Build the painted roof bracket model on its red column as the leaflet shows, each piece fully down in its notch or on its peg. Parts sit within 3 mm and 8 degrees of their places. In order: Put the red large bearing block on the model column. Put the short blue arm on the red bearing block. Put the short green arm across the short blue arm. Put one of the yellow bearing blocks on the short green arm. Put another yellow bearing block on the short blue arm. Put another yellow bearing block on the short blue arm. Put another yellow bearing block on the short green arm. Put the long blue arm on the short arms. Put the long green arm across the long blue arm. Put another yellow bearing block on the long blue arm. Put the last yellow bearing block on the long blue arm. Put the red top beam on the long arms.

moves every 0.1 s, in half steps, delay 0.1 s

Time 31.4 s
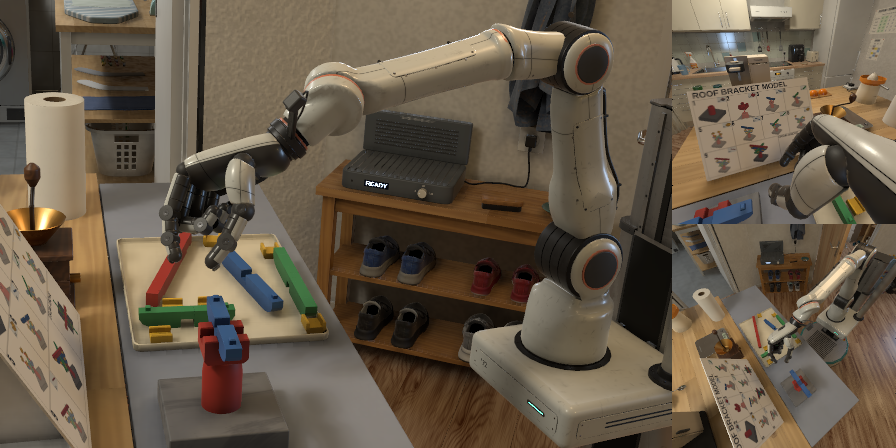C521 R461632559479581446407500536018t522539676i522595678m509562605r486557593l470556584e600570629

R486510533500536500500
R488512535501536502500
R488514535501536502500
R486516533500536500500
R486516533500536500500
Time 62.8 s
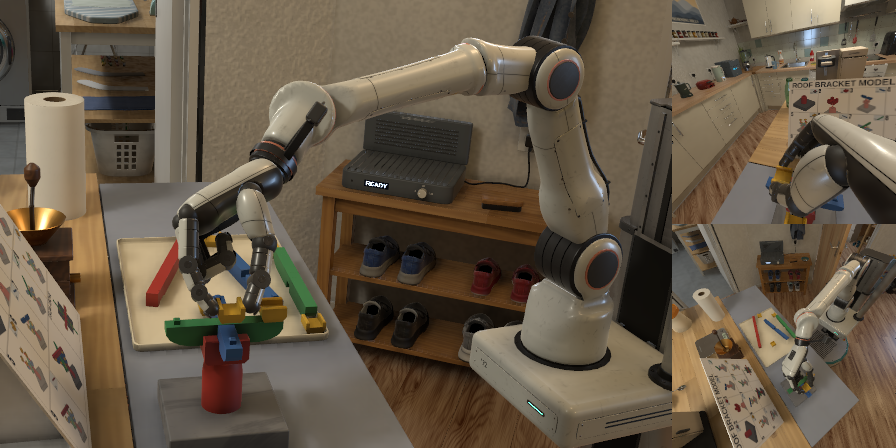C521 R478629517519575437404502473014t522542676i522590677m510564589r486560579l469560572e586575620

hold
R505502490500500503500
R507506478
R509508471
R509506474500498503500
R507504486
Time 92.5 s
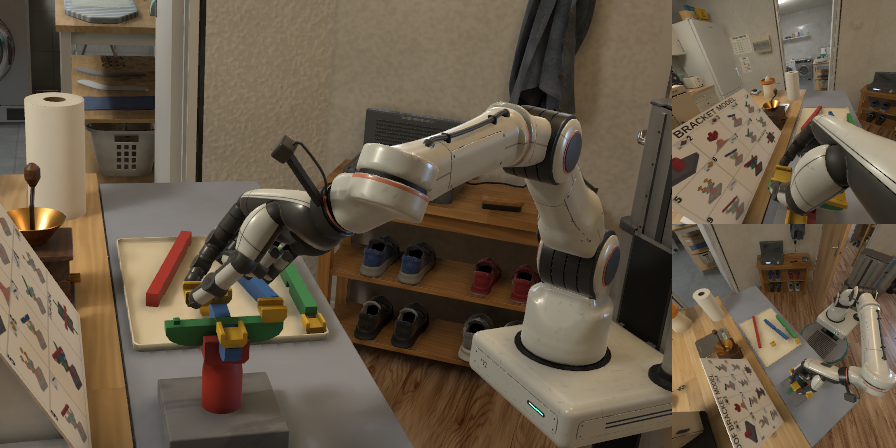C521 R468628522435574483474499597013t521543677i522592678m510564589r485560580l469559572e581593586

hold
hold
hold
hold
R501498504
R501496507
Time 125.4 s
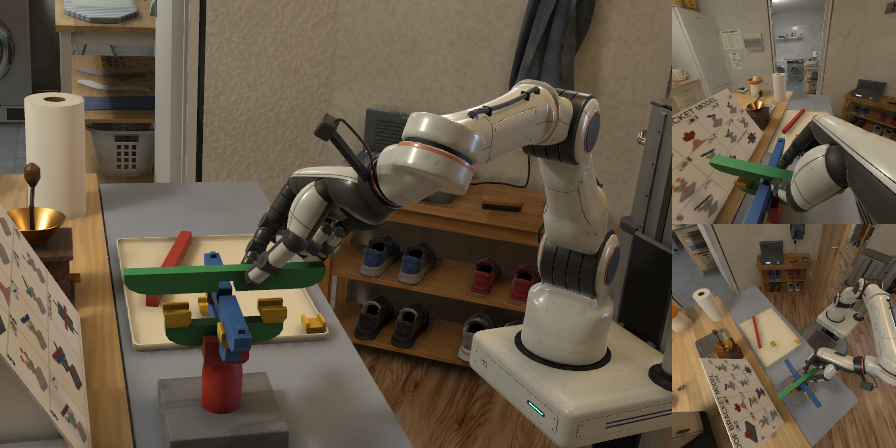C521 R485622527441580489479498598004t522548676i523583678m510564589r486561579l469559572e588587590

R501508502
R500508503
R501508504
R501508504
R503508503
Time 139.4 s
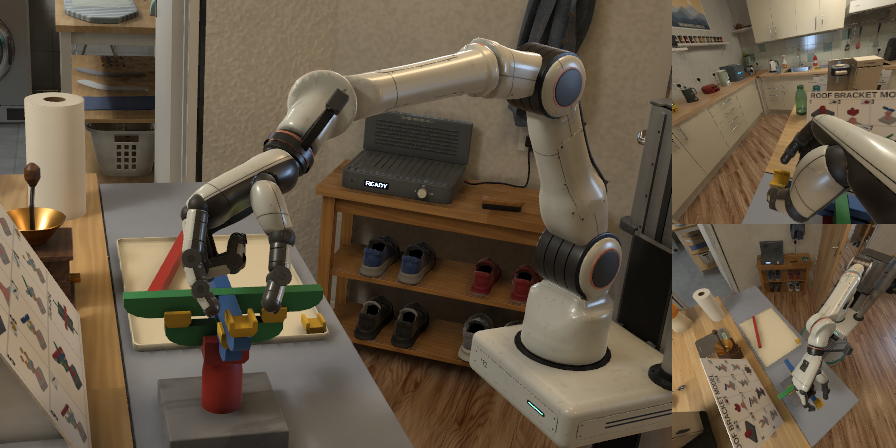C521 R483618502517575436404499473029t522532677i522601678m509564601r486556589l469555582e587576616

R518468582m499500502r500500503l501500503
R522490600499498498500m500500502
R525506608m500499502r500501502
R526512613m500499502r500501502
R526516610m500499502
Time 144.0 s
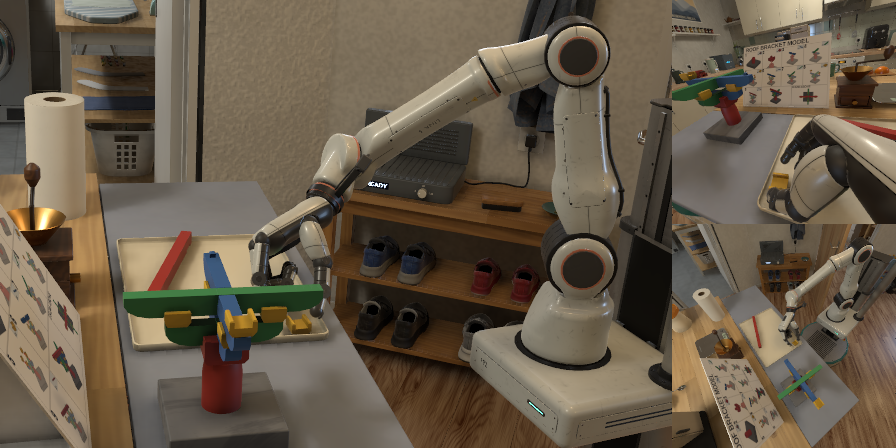C521 R496668593518575436404499471028t522532677i522601678m509561605r486557594l470555585e602569639

R505500506500492500500
R508500509500484500500t500504499i500496499m500500499r500500499l500500499
R505504506t500502500i500498500m500501500r499500500l500500501
R503510503500496500500l500500501
R503512500t500504500i500497500m500500499r500500499l500500499
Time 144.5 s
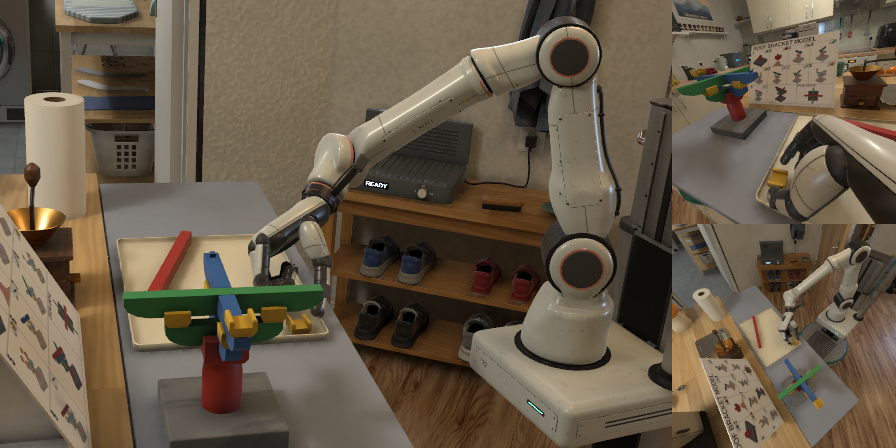C521 R497669595523575438407499465025t522534676i522599678m509562605r485557594l470555585e599570639

R503512500t500501500i500499500m500500501r501500500l500500499
Rt500501500i500498500
R500502500t500504499i500495499m500500499r500501499l501500499
Rt499500500i500499500m499500500r499500500l501500501
Rt500504499i500496499m500500499r499500499l500500499
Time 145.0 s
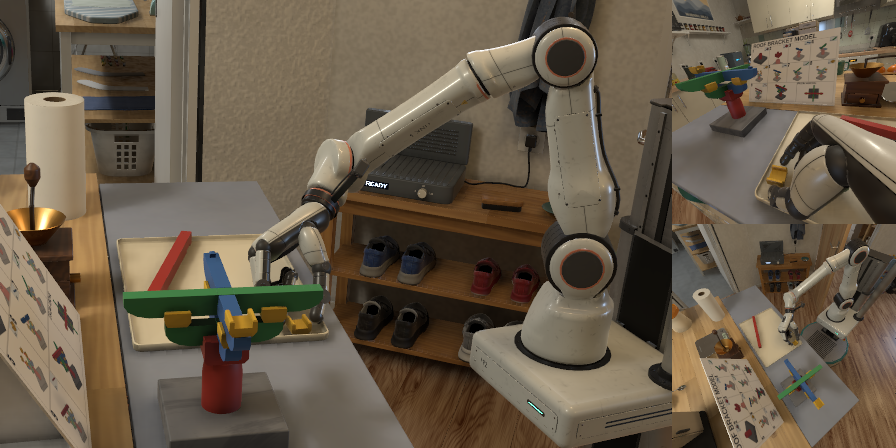C521 R497671595523575438407499464020t522538676i522596678m509562604r486557593l470556584e598570640

Rt500499500i500501500m500500501r500500501l500500501
Rt500500501i499500501
Rt500504501i499495501m500500501
Rt500499500i499500500
Rt500506499i500494499m500500499r500500499l500500499
Rt499504500i500495500m500500501r499500500l501500500
Rt500503500i500496500
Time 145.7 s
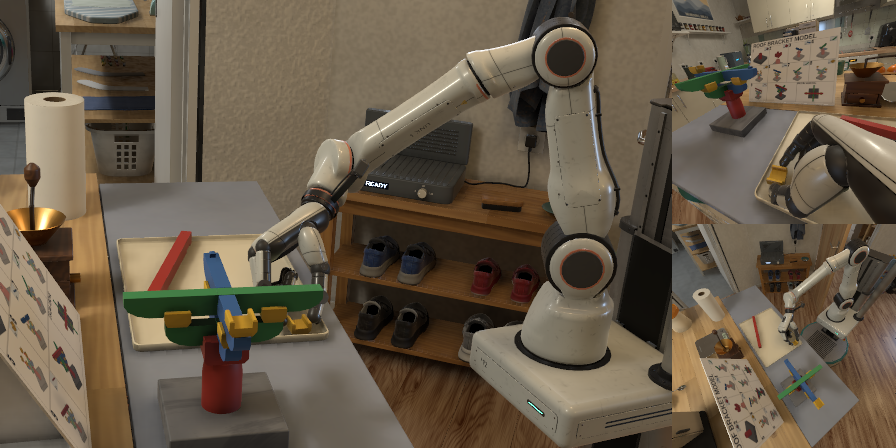C521 R497671595523575438407499465015t522541676i522592678m509562605r486557593l470556584e598570640

Rt500499500i500499499m500500501
Rt501503499i501496498m500500498r500500498l500500498
Rt501508498i501493498m500499495r501500496l500500496
Rt501509498i501493498l501500496
Rt501509498i501492498m500500495r500500496l501501496
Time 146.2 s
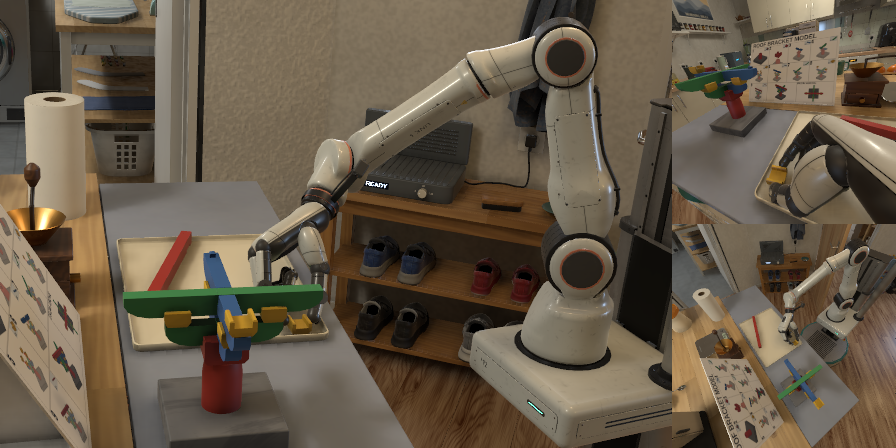C521 R497671595523575438407499465014t522541676i522590677m509561604r486557592l470556583e598570640

Rm500500495r500500496l501501496
Rr500500496
Rm500500496r500501496l500501497
R501496502m500500496r500501496l500501497
R501482502
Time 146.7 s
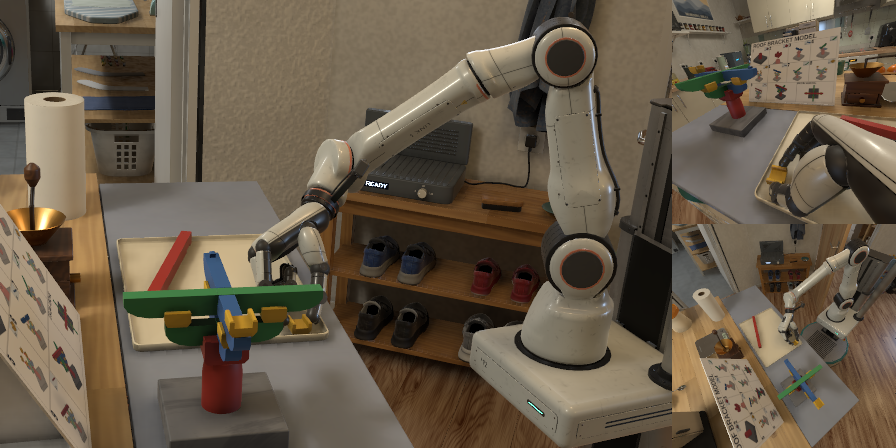C521 R497671595523575438407499465013t522541676i522590677m509561597r486557585l470557577e598570640

R501464502t501509498m500500496r499501496l500501497
R500440500
R499420498m500501497r499502498l500501498
R493404492
R487398485m500502498r500502499l500501499
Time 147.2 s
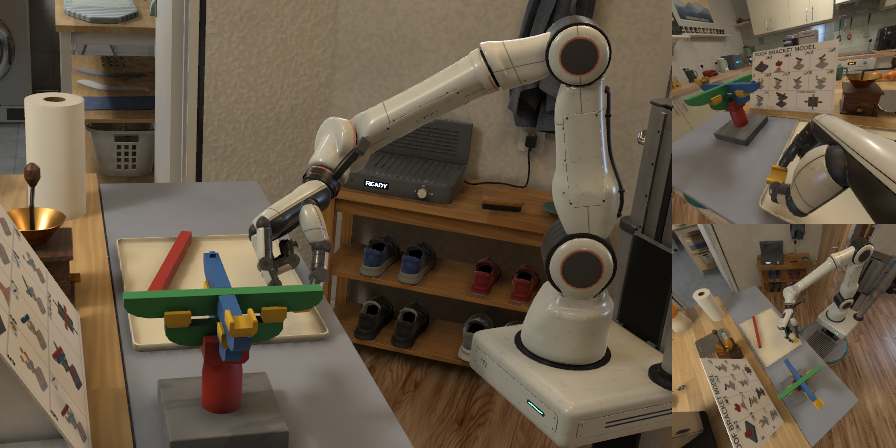C521 R497656594522575438406499465013t522542676i522590677m510562591r486559580l469559573e606568638

R478398474500500500500
R470404468500502500500
R462410459499504498500
R454416450499504498500
R449428444500504500500
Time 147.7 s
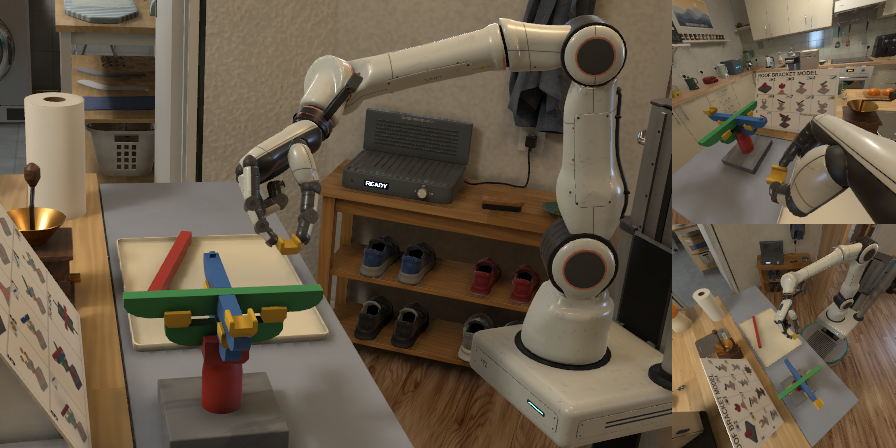C521 R491632587522575438406500467014t522542676i522590677m510563589r486560580l469560572e607568638

R442434439498506501500
R437444433498508501500
R437456430498508501500
R438474432498508501500
R445492439
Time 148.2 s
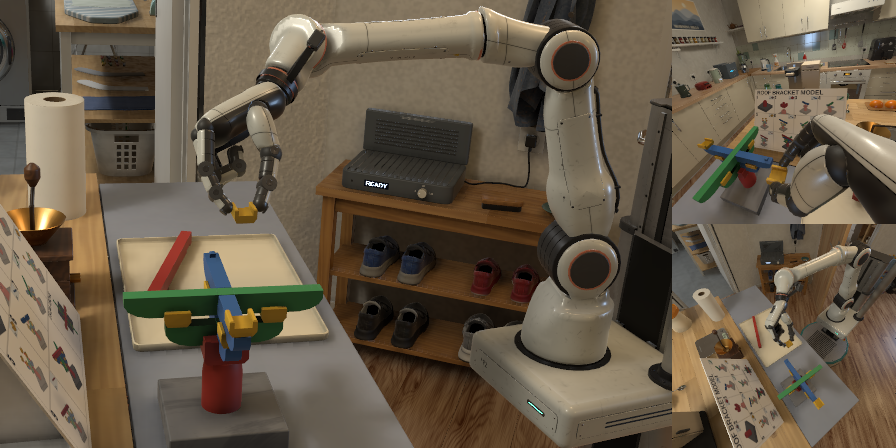C521 R475616570520575438404501471014t522542676i522590677m510563589r486560580l469560572e594571635

R463512460497504503500
R484524485497504503500
R499520498
R503512500
hold
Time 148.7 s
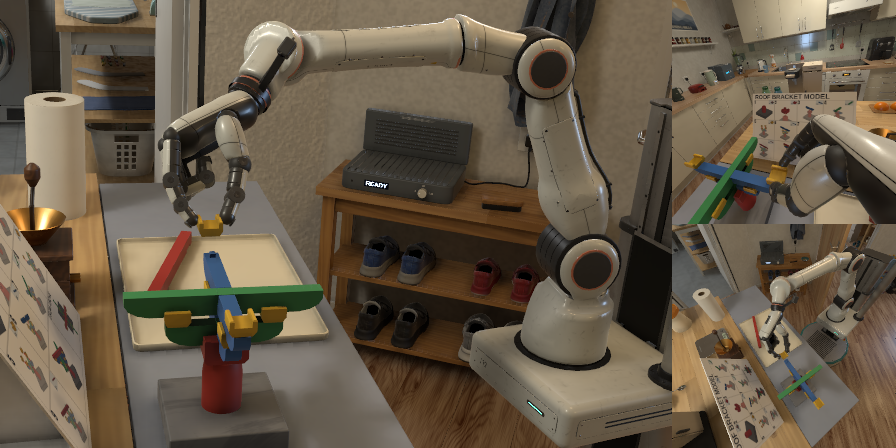C521 R466618560518575436404501473014t522542676i522590677m510563589r486560580l469560572e587573632

hold
hold
hold
R505502490
R509506479
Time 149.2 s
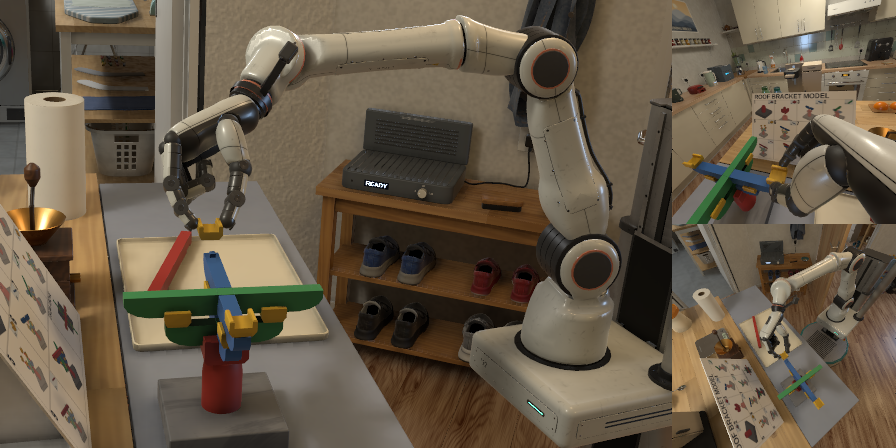C521 R466619560518575436404500474014t522542676i522590677m510563589r486560580l469560572e587573632

R510506475
R509506479
R507506486
R505506496
R503506503
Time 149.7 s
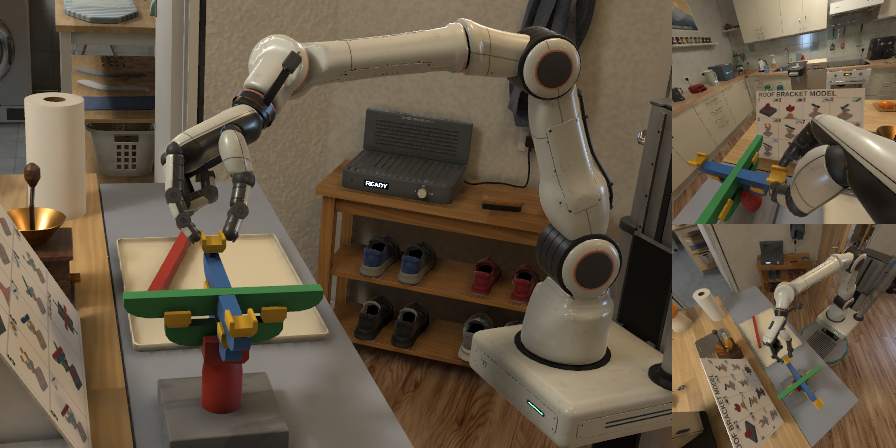C521 R468621555518575436404500474014t522542676i522590677m510563589r486560580l469560572e588573631

R503506503
R501508502
R500508500
hold
hold
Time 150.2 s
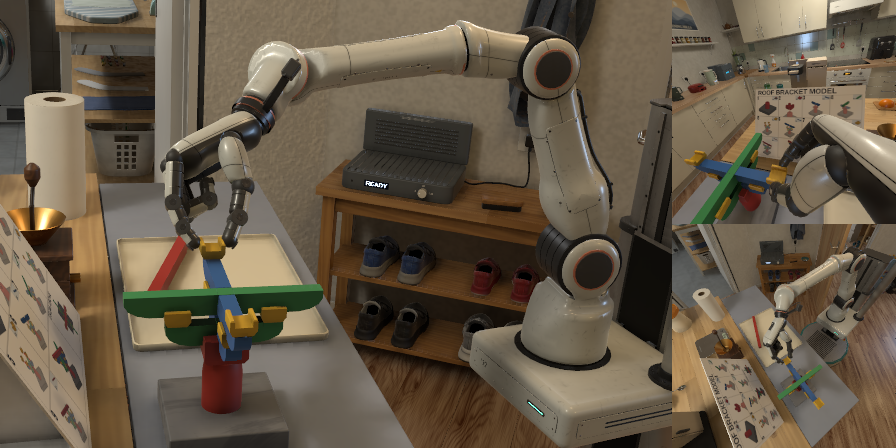C521 R467624555518575436404500474014t522542676i522590677m510563589r486560580l469560572e587573631

hold
hold
R503498503
hold
hold
hold
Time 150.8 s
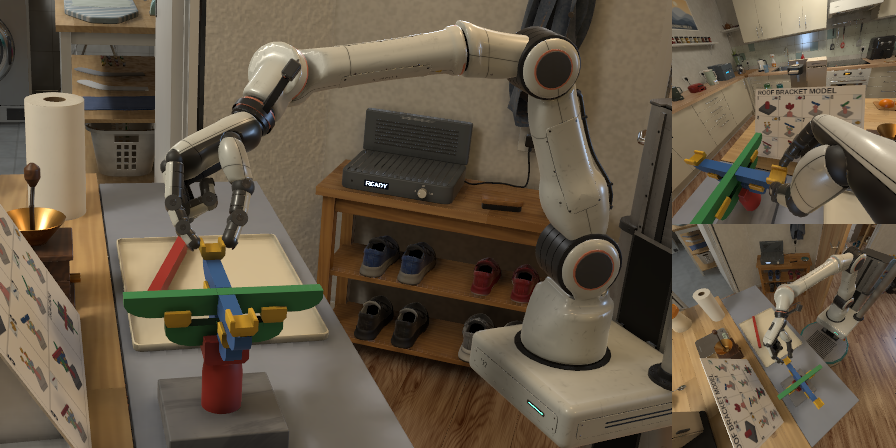C521 R467624555518575436404500474014t522542676i522590677m510563589r486560580l469560572e587573631

R504496502501498502500t500505499i500496499
Rt500501500i500499500
Rt500499500i500501500
R501498502t500498500i500502500
Rt500498500i500502500
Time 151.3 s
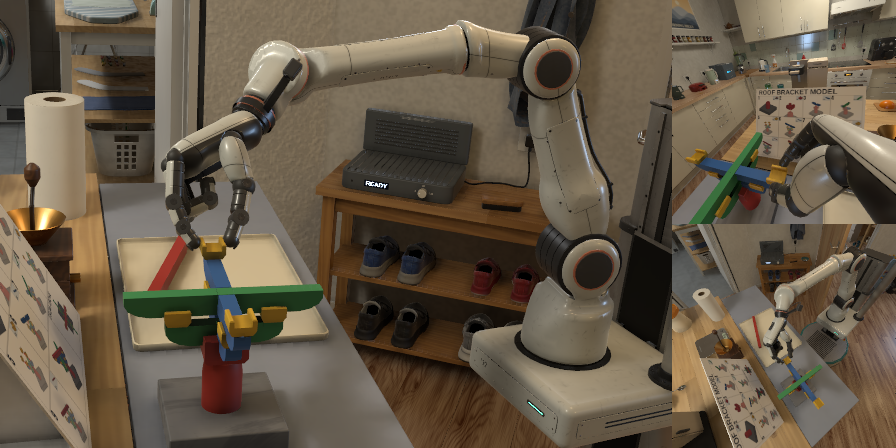C521 R468624555518575437404500473016t522540676i522592678m510563589r486560580l469560572e587573631

Rt500497500i500503500
Rt500495500i500505500m500499506r500500504l501498504
R503496500i500505500m500498510r500498505l500498504
R503480500t500497500m499499512r500496506l501497508
R501464504m499500509r500498507l500499505
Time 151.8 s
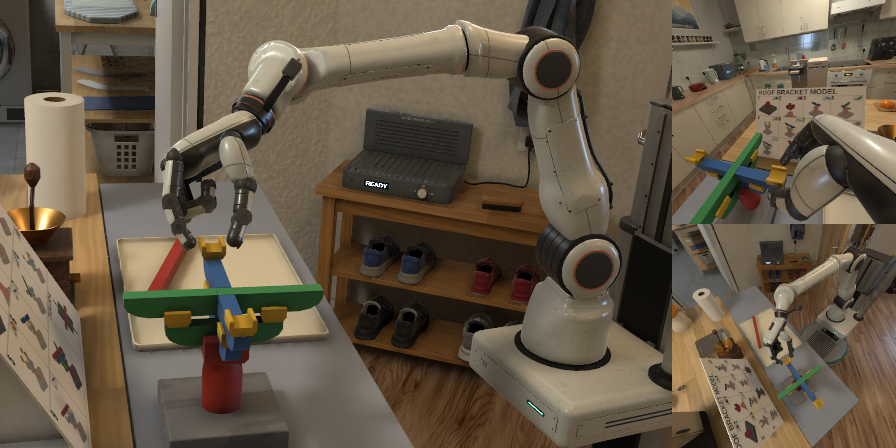C521 R468622555518575437404500473024t521535676i522598678m509561599r486558585l469557577e587573631

R495452525500502500500t500499500m499500503l501500505
R488454547500504500500i499500500m500500503r500500506l501500502
R480470575500506500500m500500503r500500503l501500502
R476492595501508502500r500500503l500500502
R474506602503510500500r500500502l500500502
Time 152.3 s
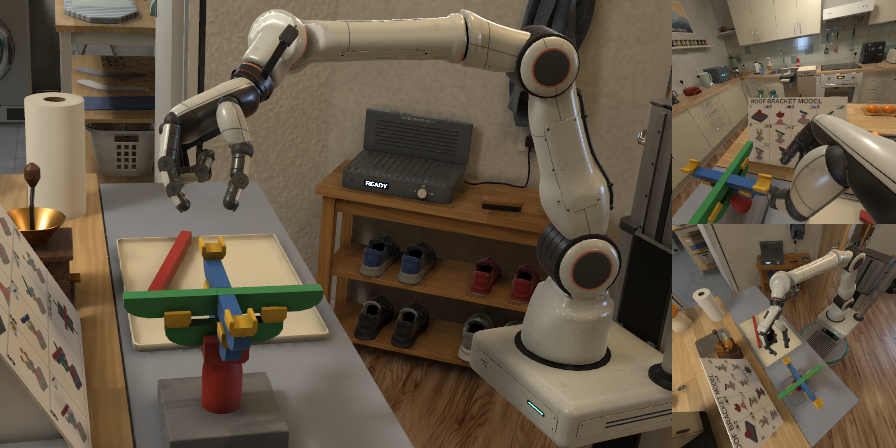C521 R463614570514576436403500478025t521534676i521599678m509561605r486557592l469557582e588573634

R476512600503510500500l500499502
R474516602503510500500l501499501
R474522602503512500500l501499501
R476524597503512500500
R476528597504512502500
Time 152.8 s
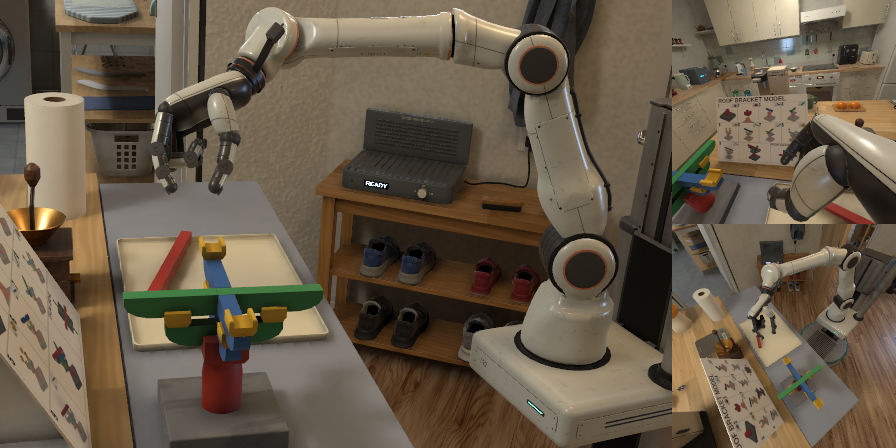C521 R456619594508577437401500487025t521534676i521599678m509561605r486557594l470556584e586573638

R476532595504512502500
R476536595506512500500
R477542593506510500500
R479544589503510500500
R478554588503510500500
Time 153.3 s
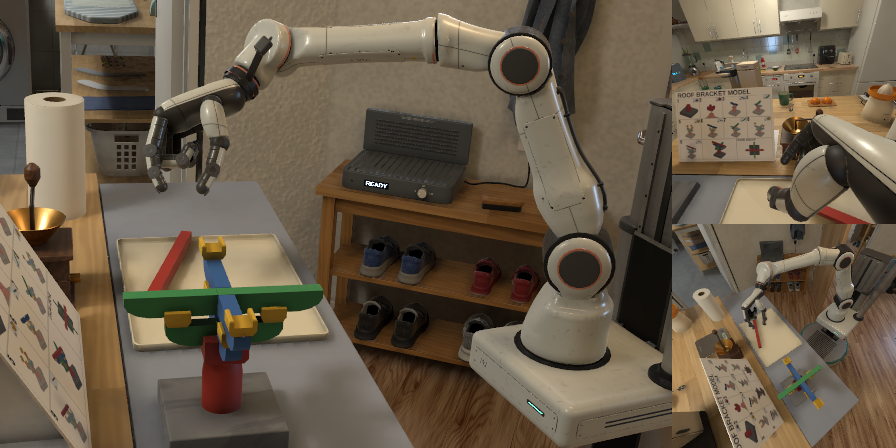C521 R448629620501579439400499497025t521534676i521599678m509561605r486557594l470555585e582575644

R478560582503510500500
R482570574503508500500
R485576566503506500500
R491580548501504502500
R495580531501504502500
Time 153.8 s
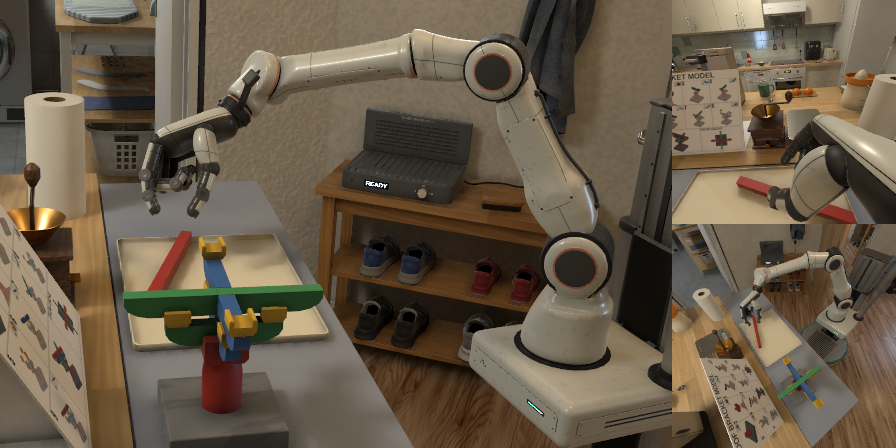C521 R442649642497580440400500504025t521534676i521599678m509561605r486557594l470555585e573581652

R499566514
R501544504
R503522500
hold
hold
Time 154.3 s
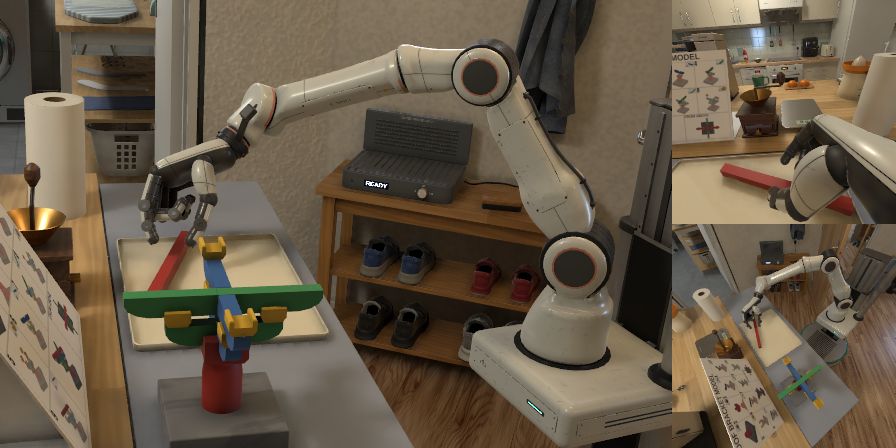C521 R441661644496580440400499505025t521534676i521599678m509561605r486557594l470555585e570583653

hold
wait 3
R503498497
R502498496
hold
hold
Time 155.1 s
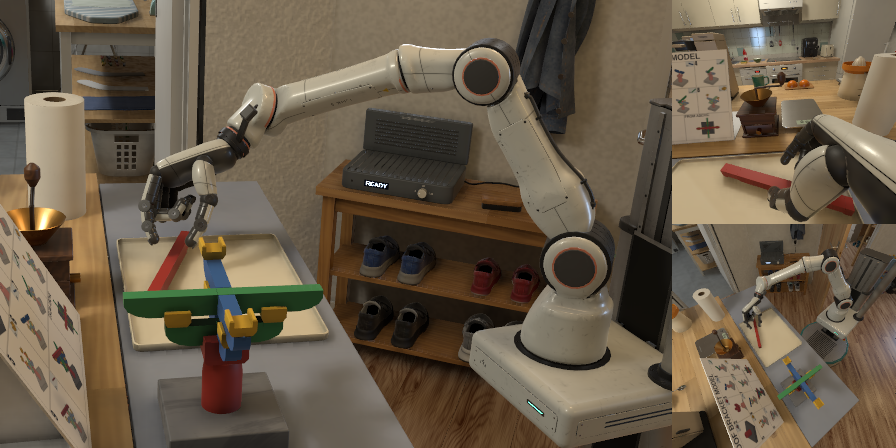C521 R441661643496580440400499505025t521534676i521599678m509561605r486557594l470555585e571583653

hold
R503512500
R503528500t500504499i500496499m500500499r500501498l500500499
R502534499t500502500i500499500m500501501r500501500l501500500
R502530499i500499500m500501500l501500500
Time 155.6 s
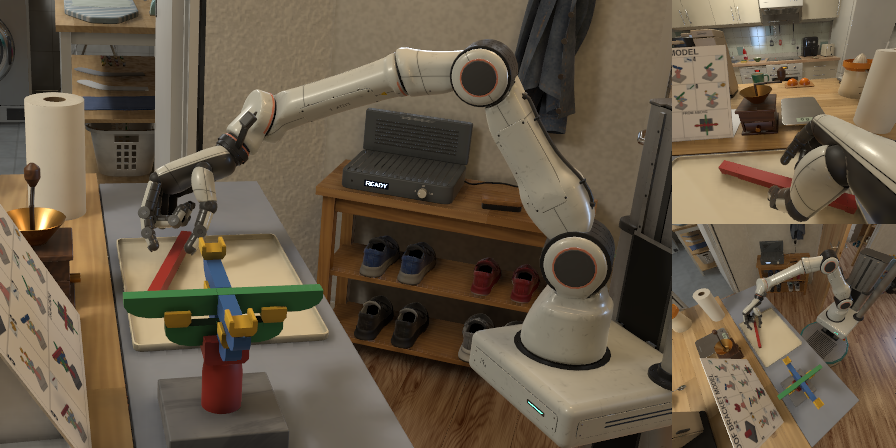C521 R441666643496580440400499505022t521536676i521598677m509561604r486557593l470555584e569584653

R504524499t500504500i500496500m500501498r500500498l500500498
R504518499t501508499i501491499m500500495r500500496l500500496
R503508500t500499500i500501500m500500501r500500501l500500501
Rt500497501i500502501
Rt499495501i499504501m500500503l500500503
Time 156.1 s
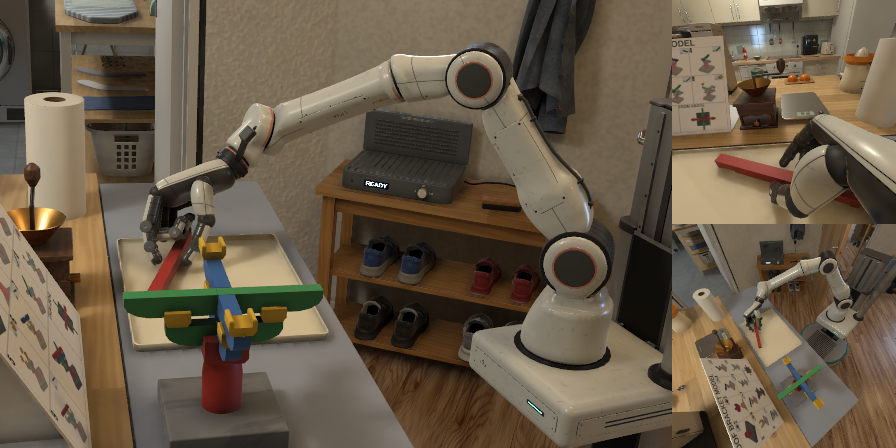C521 R441670643496580440400499505020t522538676i522597678m509562604r486557593l470555584e568585654

Rm500500501
Rt500503500i500497500
Rt500509500i500491500
Rt500513500i501487500
Rt500512500i501487500
Rt500510500i501493500
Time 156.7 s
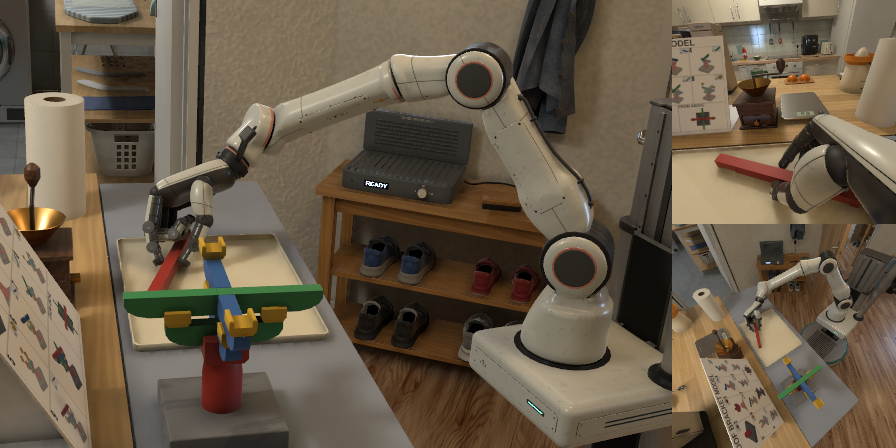C521 R441670643496580440400499505007t521546677i522587679m509562605r486558594l470555585e568585654

Rt500500499i500497499
Rt500507497i501490496m500500498r500500498l500500498
Rt502515494i503481493m500499495r500500496l501500496
Rt503523492i504478492l501501496
Rm500500495r500500496l501501496
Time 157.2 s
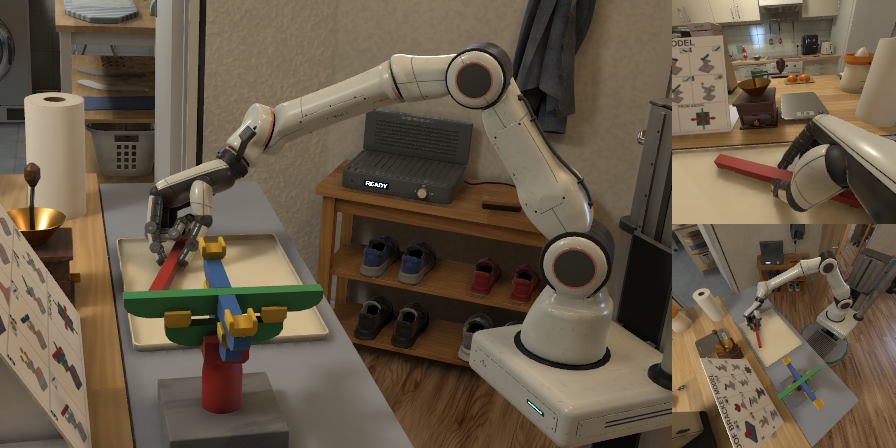C521 R441670643496580440400499505003t521548676i523583678m509561601r486557591l470556581e568585654

Rt502522493m500500495r500500496l501501496
Rr499500496
Rm500500496r499501496l501501497
R502494499m500500496r500501496l500501497
R502480499
